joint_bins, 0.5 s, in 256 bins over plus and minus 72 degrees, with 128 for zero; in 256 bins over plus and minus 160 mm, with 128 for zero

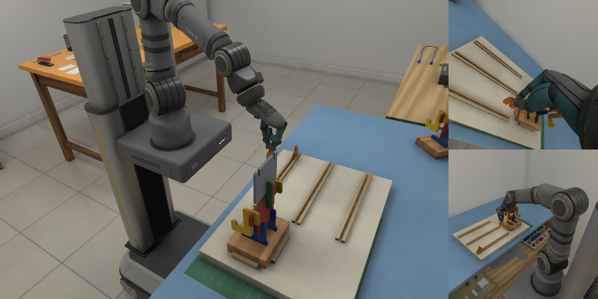R joints 24 -9 10 123 5 28 -4, 449 -74 166, 0 0 -100, 98 -21 0, 0, tips 12 30 105, 14 43 105, 6 37 54. Torso joints 466. Base. Camera 707 -646 586, -47 68 -56, 84 54 -5

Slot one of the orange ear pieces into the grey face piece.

139 129 143 110 99 152 182 0 128 128 128 128 128 128 128 128 128 128 128 128 128
